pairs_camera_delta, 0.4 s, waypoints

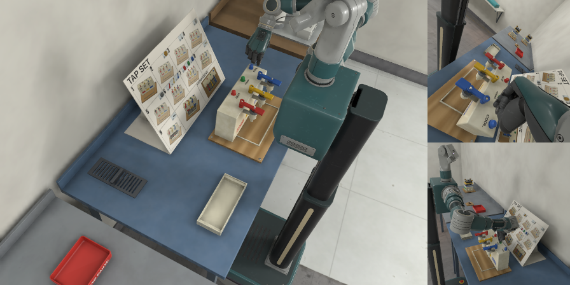R 180 -321 1517, -7 60 80, -44 70 -56, 0, tips 21 45 80, 17 48 124, 6 43 75, -10 40 67, -22 39 60. Base. Camera 2042, 7 -59 -80

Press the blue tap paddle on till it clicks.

position x=+7 y=+14 z=-6 rotation rx=+1.9 ry=-16.3 rz=-22.5 thumb thumb_x=+0 thumb_y=+0 thumb_z=+0 index index_x=+0 index_y=+1 index_z=+1 middle middle_x=+0 middle_y=+0 middle_z=+0 ring ring_x=+0 ring_y=+0 ring_z=+0 little little_x=+0 little_y=+0 little_z=+0 | base forward=+0 left=+0 turn_left=+0.0
